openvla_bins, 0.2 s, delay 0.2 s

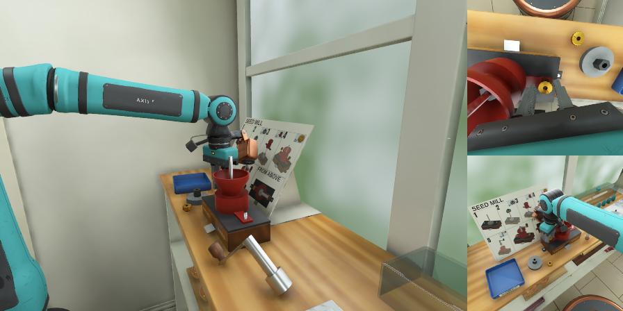R -38 93 724, 2 97 22, -65 -15 74, 35. Camera 334, -3 -98 -22

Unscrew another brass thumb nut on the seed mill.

128 128 128 127 70 116 35
